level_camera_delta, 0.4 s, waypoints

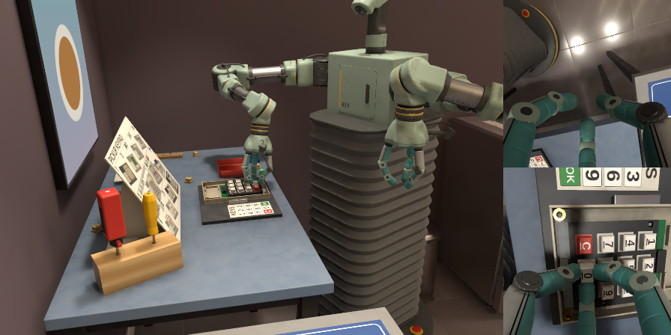R -8 538 1315, -13 97 -21, -92 -4 38, 11, tips 0 -15 146, 13 7 146, -9 5 145. L 343 398 941, 0 100 0, 40 0 -92, 25, tips 0 20 147, 18 -10 147, -18 -10 147. Base. Camera 1446, -1 35 94, 100 4 0

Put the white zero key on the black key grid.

R502501502506500501489t501512495i491490494m503496498 L500500501499501500499t500500500i500500500m501500500 B500500500
